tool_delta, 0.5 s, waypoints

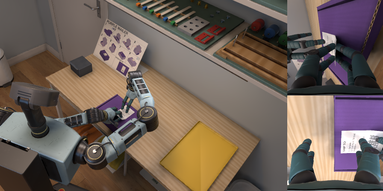R 27 1134 989, -1 100 0, -69 0 -72, 112, tips 19 -66 131, 19 66 131, -19 66 131, -19 -66 131. L -55 1144 900, 52 64 56, -45 77 -46, 0, tips 18 6 130, 19 -5 131, -19 -6 131, -19 6 131. Base. Camera 2031, 6 73 68, 100 -8 0

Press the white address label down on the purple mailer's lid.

R504504503500500502500t500500500i500500500m500500500r500500500 L501495500500501501502t500505500i500496500m500496500r500505500 B500500500
